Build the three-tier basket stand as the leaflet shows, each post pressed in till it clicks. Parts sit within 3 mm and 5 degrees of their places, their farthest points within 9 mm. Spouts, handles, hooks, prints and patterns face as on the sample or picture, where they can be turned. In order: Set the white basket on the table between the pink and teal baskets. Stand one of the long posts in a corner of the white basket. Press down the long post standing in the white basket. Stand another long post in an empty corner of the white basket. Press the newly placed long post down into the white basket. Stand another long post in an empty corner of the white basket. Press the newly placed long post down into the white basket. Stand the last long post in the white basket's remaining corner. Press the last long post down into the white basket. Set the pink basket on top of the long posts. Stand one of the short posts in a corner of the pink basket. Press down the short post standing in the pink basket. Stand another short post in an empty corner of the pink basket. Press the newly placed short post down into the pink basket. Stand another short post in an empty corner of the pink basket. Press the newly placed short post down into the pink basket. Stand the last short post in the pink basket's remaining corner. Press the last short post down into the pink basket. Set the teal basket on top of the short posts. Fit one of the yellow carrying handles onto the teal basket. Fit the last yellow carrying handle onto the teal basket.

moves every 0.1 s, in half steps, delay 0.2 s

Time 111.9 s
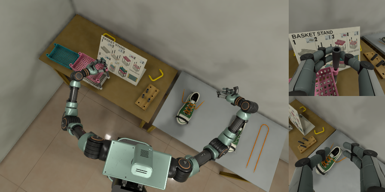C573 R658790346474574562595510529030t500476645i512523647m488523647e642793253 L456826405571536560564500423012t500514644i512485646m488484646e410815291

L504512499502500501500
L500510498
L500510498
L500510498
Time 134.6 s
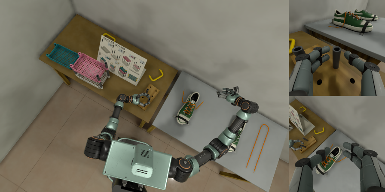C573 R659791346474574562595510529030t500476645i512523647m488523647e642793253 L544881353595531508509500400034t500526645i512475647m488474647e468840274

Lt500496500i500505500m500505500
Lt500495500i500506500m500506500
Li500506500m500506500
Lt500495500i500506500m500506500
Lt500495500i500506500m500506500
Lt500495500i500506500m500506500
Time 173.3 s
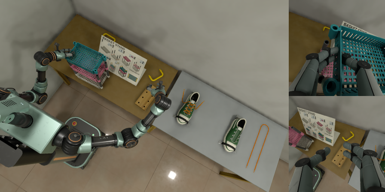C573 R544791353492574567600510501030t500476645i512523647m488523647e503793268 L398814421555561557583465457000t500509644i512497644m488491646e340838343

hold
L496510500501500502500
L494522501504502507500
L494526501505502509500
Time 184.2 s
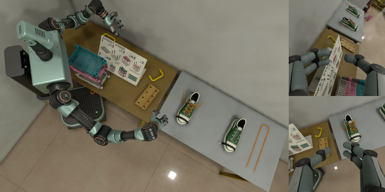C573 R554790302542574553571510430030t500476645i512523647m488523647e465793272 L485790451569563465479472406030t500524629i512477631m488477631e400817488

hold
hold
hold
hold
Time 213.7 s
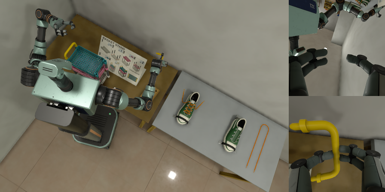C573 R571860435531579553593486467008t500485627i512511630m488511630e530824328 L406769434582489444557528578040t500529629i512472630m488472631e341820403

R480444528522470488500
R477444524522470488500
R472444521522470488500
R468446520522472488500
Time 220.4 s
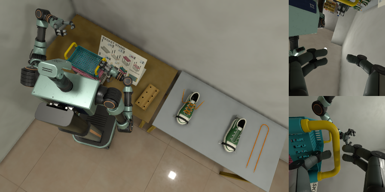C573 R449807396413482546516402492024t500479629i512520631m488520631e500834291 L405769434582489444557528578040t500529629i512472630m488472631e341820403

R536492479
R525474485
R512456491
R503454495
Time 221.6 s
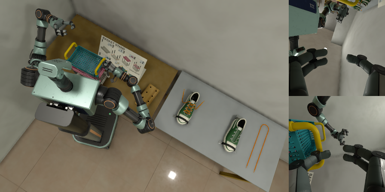C573 R456797392413482546516402492026t500478629i512521631m488521631e531814289 L405769434582489444557528578040t500529629i512472630m488472631e341820403

hold
R501498496
hold
hold
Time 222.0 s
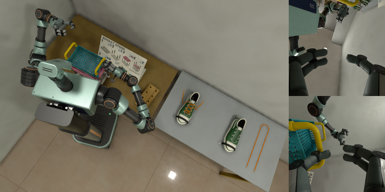C573 R457797392413482546516402492026t500478629i512521631m488521631e532813289 L406769434582489444557528578040t500529629i512472630m488472631e341820403

hold
R511492512501502498500t500492500i500508500m500508500
R526486529503506497500t500488501i500512501m500512501
R540480546505512495500
R549474556505514495500
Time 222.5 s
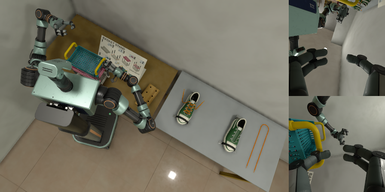C573 R458796394414483547515402491033t500474629i512524631m488524631e536811292 L405769434582489444557528578040t500529629i512472630m488472631e341820403

R550474558505514495500t500498501
R544474553507514494500
R534480539505512497500
R523486525503510497500
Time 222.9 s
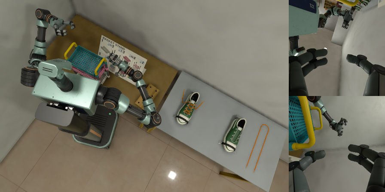C573 R469791407418485555509401486049t500466631i512532632m488532632e542806300 L406769434582489444557528578040t500529629i512472630m488472631e341820403

R511492512
hold
hold
hold
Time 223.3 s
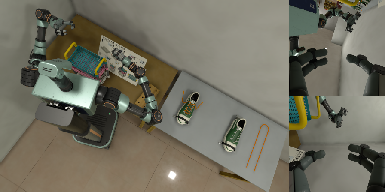C573 R474789412421485559506402483049t500466631i512532632m488532632e543806302 L406769434582489444557528578040t500529629i512472630m488472631e341820403

hold
hold
R499498494
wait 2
R500498498
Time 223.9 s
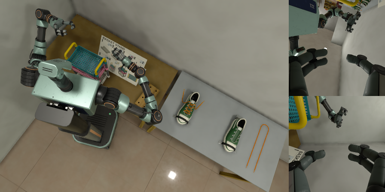C573 R473789412421485559507402484049t500466631i512532632m488532632e543806302 L406769434582489444557528578040t500529629i512472631m488472631e341820403

hold
hold
hold
hold
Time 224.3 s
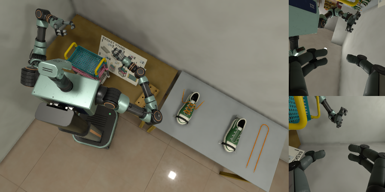C573 R473789412421485559507402483049t500466631i512532632m488532632e543806302 L406769434582489444557528578040t500529629i512472630m488472631e341820403

hold
hold
hold
hold
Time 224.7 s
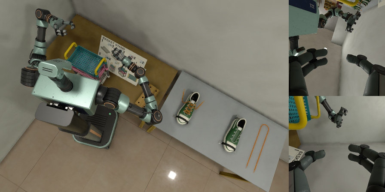C573 R473789412421485559507402483049t500466631i512532632m488532632e543806302 L406769434582489444557528578040t500529629i512472630m488472631e341820403

hold
hold
hold
hold
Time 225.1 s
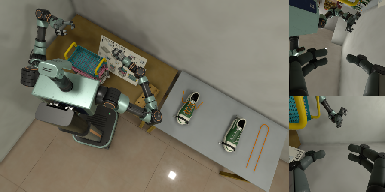C573 R473789412421485559507402483049t500466631i512532632m488532632e543806302 L406769434582489444557528578040t500529629i512472630m488472631e341820403

done
